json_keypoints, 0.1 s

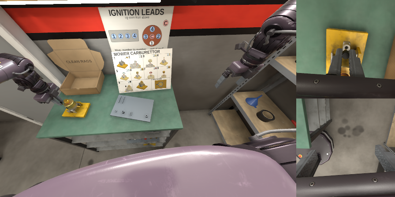R 390 -473 267, 0 0 -100, 0 -100 0, 110. L 557 469 107, 0 0 -100, 98 -21 0, 12. Base. Camera 127 -13 631, 56 -11 -82, -18 -98 0
{"right": {"points": [390.3, -473.2, 387.4, 390.0, -408.1, 267.4, 390.0, -538.1, 267.3]}, "left": {"points": [557.2, 468.3, 227.3, 572.7, 465.1, 107.2, 541.0, 472.0, 107.4]}, "base": [0.0, 0.0, 0.000]}

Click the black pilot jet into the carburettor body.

{"right": {"points": [390.1, -473.3, 387.3, 389.9, -408.1, 267.4, 389.9, -538.1, 267.2]}, "left": {"points": [556.2, 467.9, 219.5, 565.8, 465.9, 99.5, 546.3, 470.1, 99.5]}, "base": [0.0, 0.1, 0.000]}
